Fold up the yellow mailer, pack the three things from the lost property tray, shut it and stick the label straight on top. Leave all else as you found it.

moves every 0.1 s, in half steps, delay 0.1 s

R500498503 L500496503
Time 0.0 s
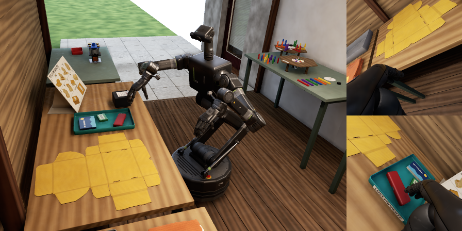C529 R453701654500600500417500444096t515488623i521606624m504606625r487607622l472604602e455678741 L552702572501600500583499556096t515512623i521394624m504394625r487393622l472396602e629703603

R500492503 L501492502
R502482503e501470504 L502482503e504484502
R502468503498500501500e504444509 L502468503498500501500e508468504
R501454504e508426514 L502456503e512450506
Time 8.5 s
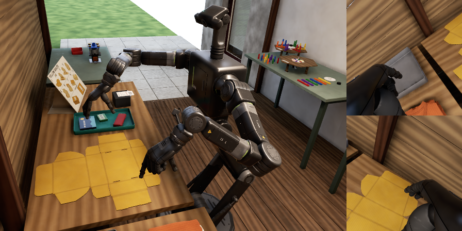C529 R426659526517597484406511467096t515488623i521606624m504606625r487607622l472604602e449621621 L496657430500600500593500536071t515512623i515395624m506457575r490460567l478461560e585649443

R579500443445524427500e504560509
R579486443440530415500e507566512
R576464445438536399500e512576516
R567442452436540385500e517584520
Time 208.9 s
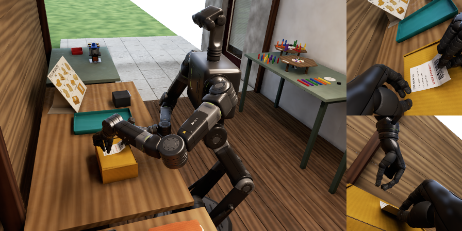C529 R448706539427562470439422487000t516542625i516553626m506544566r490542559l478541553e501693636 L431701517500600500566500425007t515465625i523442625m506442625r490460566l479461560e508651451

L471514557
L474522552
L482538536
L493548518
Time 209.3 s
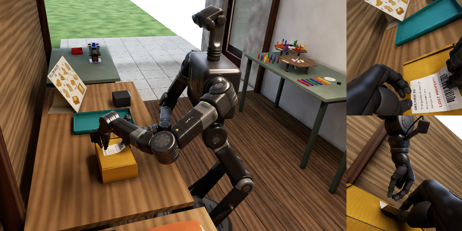C529 R448706539427562470439422487000t516542625i516553626m506544566r490542559l478541553e501693636 L425705528500600500566499425007t515465625i523442625m506442625r490460566l479461560e500653460

L501538504
hold
L503512500
Lt501500500
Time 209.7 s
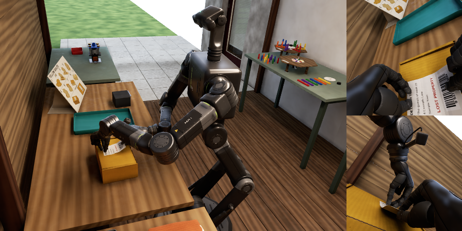C529 R448706539427562470439422487000t515542625i516553626m506544566r490542559l478541553e501693636 L424710529500600500567500425008t514465624i523442625m506442625r490460566l479461560e500656463

hold
hold
Rt501504499i500497499 Lt501499500
Rt501500500i500499500
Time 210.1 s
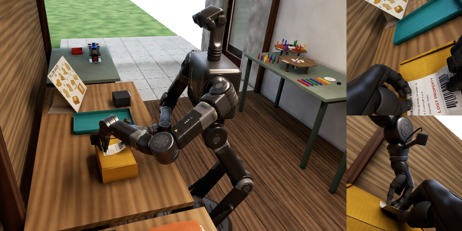C529 R448706539427562470439422487000t516542625i516553626m506544566r490542559l478541553e501693636 L424710529500600499567500425008t514466624i523442625m506442625r490460566l479461560e499656463

Rt500499500i500501500
Rt500498500i500502500
Rt500498500i500502500 Lt502498500
Rt500498500i499507501
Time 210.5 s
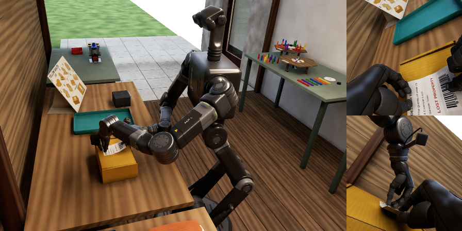C529 R448706539427562470439422487000t515539626i517553626m506544566r490542559l478541553e501693636 L424710529500600499567500425008t514466624i523442625m506442625r490460566l479461560e499656463

Rt500492499i498515500m500500503r500500502l500500502
Rt500487498i498518499m500500505r500500503l500500503
Rt500486498i499510499m500500506r500501503l501498505
Rt500489498i500502499m500500502r500500502l501498503 Lt501498499
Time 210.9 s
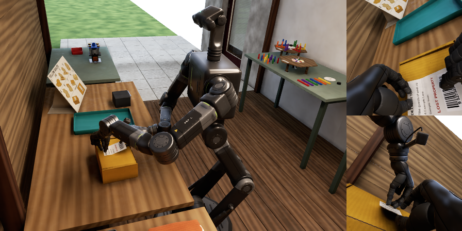C529 R447706539427562470439422487008t516531624i515566626m506544570r490542561l478541556e500693636 L424710529500600499567500425008t516465625i523442625m506442625r490460566l479461560e499656463

Rt499493498m500500502r500500502l501499503
Rt499496499m500500502 Lt499498499i501500500
R512496506t499502501r500500502
R523496510t500505502i500499500r500499501l500500501
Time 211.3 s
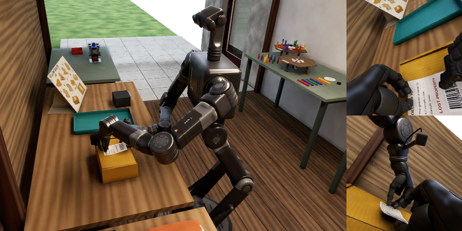C529 R448706539427562470439422487016t515523622i515565625m506543573r490542564l479539559e501693636 L424710530500600500567500425008t516465624i524442625m506442625r490460566l479461560e499656463

R535494516t500506502r500499501 Lt499498500i500499501
R539496518r500499501 Lt498498500
R530488533t500502500
R513478558r500499501e502482556 Li500498500
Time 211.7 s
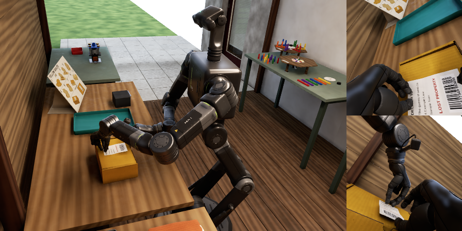C529 R455705542427562470439422487010t515529625i515565626m506543574r490541565l478539560e504693639 L424710530500600500567500425007t516465624i524443625m506442625r490460566l479461560e499656463

R499468581e495468579 L510510503
R492464589e495460586 L523510508
R490464590e499454588 L534510512t499498500i501498500
R494464588e502448586 L541510514t501500500
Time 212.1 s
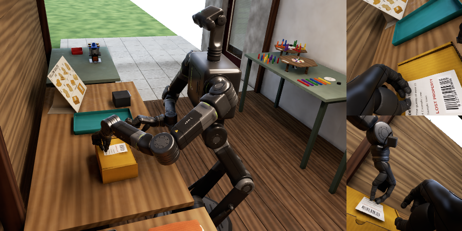C529 R455699557428562470439422487010t515529624i515565626m506543574r490540566l478539560e504688652 L426710530499600499567500425006t512463624i523442625m506442625r490460566l479461560e500657462

R495464586e504442585 L545510516t503501501i501499501
R495464586e508436584 L545510516t505501501
R496470571e508446567 L542510516t506502501i500500501m500499501
R498484537e505470534 L542510516500500497500m500499500e514504489
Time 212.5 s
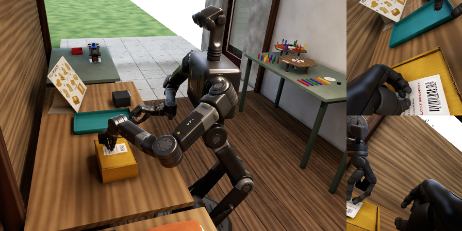C529 R454692575428562470439422487010t515529624i515565626m506543574r490540566l478539560e505677670 L433710533499600500567501425005t513462624i524442626m506442625r490460566l479461560e503658460

L544512515t505503500
L544510512t504503501
L544510512t502503500
L545508513
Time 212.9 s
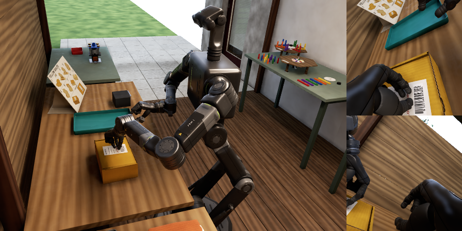C529 R454691577428562469439422487010t515529624i515565626m506543574r490540566l478539560e506673674 L440710536499600500567501426007t517464624i524442626m506441625r490460566l479461560e505658458

L536508511t500502500i500498500
L521508504t499501501
L510490500
L507458500t499501500i501500500
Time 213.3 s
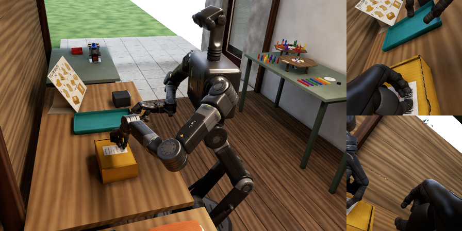C529 R454691577427562470439422487010t515529624i515565626m506543574r490540566l478539560e506673674 L446710538499600500567501426008t516465624i523441625m506441625r490460566l479461560e507660457

L504442499t499495498i500503499m500503499r500500499l500500499
L502460499t499499500i500501500m500500501r501500500l500501500
Lt499500500r501500500l500501500
Lm500499501r500500501l500500501
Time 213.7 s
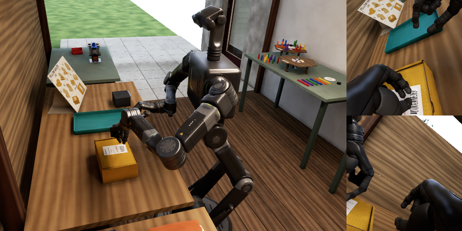C529 R454691577427562470439422487010t515529624i515565626m506543574r490540566l478539560e506673674 L446703538500600500567500426006t515463624i524442625m506442625r490460566l479461559e506657456

Lr499500500
Ll500499500
hold
L502498499
R500500497
L500498497
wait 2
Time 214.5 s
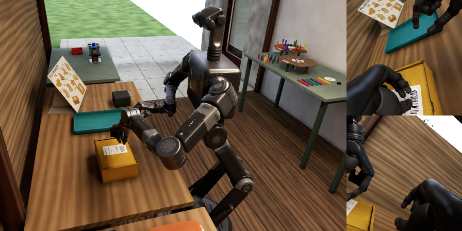C529 R454691577427562470439422487010t515529624i515565626m506543574r490540566l478539560e506673674 L446703538500600500567500425008t515465624i524442626m506442626r490460566l478461560e506657456

hold
R502494499t500497500i500503500 L510470483t500503500i500497500m500497500
R502492499t500492500i500508500 L517444467t500508500i500492500m500492500
R502490499t500486500i500513500 L526436445t500513500i500487500m500486500
R502490499t500483500i500517500 L533454435t500517500i500483500m500483500
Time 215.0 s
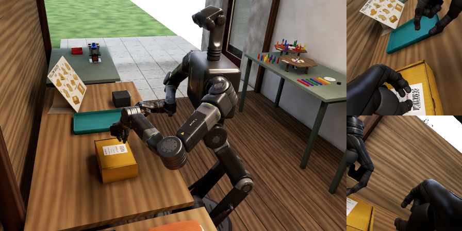C529 R454691577428562469439422487014t515526624i515567626m506543574r490540566l478539560e506673674 L447698535500600500567500426013t515467624i524439625m506439626r490460566l478461560e508654453

R500490500t500482500i500518500 L539468425t500518500i500482500m500482500
R500490500t500481500i500518500 L539476423t500519500i500482500m500482500e563464445
R500490500t500481500i500516500 L539482423t500519500i500482500m500482500
R500490500t500482498i500517498 L539484423t500519500i500482500m500482500
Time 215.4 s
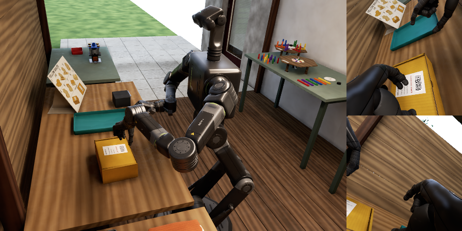C529 R454689577427562470439422487045t515506625i515589626m506543574r490540566l478539560e506673674 L454690521500600500567500426055t515488624i524418626m506418626r490460566l478461560e518648442

R501490502 L539484423t500518499i500486500m500482500
R501490502 L539484423t500513498i500491499m500487499
R500490500 L538484424i500494498
R500492500 L536486428
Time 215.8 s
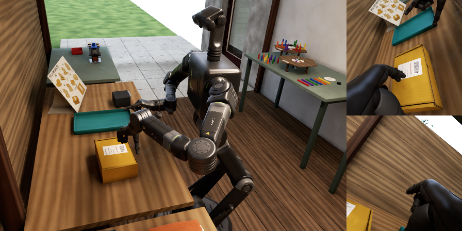C529 R454687577427562470439422487071t515488623i515605624m506543574r490540566l478539560e505673674 L462687505500600500567500426096t515510624i524398626m506396626r490460566l478461560e533641433

R500494500 L524490452i500497499
hold
L500498500
hold
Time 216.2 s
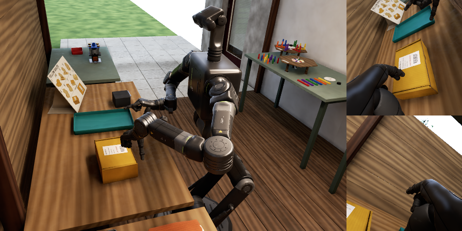C529 R454686577427562470439422487072t515488623i515606624m506543574r490540566l478539560e505673674 L467685495500600500567500425096t515513623i524394624m506393625r490460566l478461560e543636430

hold
hold
hold
hold
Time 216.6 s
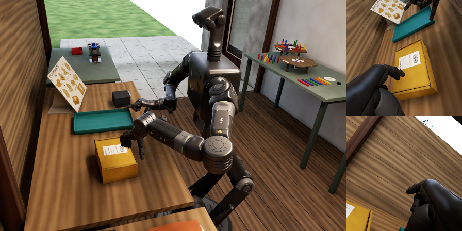C529 R454686577427562470439422487072t515488623i515606624m506543574r490540566l478539560e505673674 L467685495500600500567500425096t515513623i524394624m506393625r490460566l478461560e543636430

hold
hold
hold
hold
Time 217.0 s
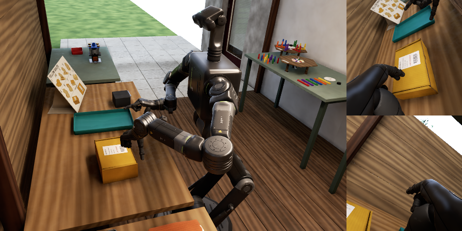C529 R454686577427562470439422487072t515488623i515606624m506543574r490540566l478539560e505673674 L467685495500600500567500425096t515513623i524394624m506393625r490460566l478461560e543636430

hold
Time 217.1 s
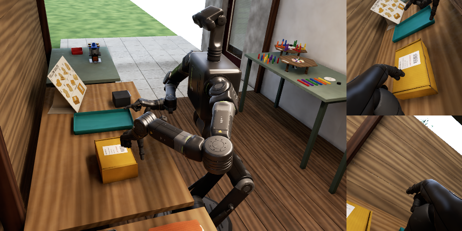C529 R454686577427562470439422487072t515488623i515606624m506543574r490540566l478539560e505673674 L467685495500600500567500425096t515513623i524394624m506393625r490460566l478461560e543636430

hold
hold
hold
hold
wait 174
done
